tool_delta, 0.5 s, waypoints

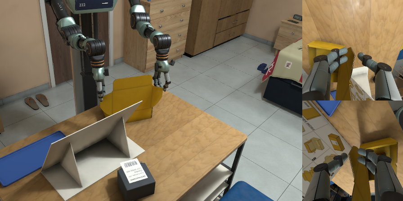R -184 766 1155, 10 98 -19, -12 20 97, 24, tips 0 -21 146, 12 20 146, -12 20 147. L 109 767 1276, 8 98 -19, 58 -20 -79, 24, tips 0 21 145, 12 -20 146, -12 -20 147. Base. Camera 955, 4 56 83, 100 -7 0

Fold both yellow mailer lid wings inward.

R480507509500500500499t500500500i500500500m500500500 L479494508500500500501t500500500i500500500m500500500
